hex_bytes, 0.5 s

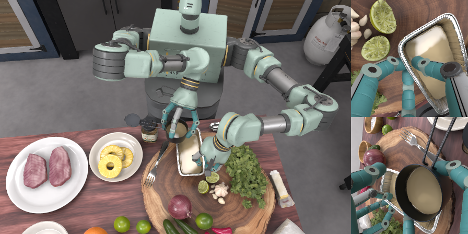R 18 866 458, -27 66 -70, 23 75 62, 77, tips 0 -45 146, 41 23 147, -42 22 147. L 114 918 367, -26 97 -3, -96 -26 -11, 6, tips 0 12 146, 7 -6 146, -9 -7 145. Camera 1019, 2 86 51, 100 -2 0

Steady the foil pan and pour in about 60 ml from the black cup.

7FE8117F28008008009048008008007DA7F67E781C8017F4801806802800800800FFF800800800800800800800800800
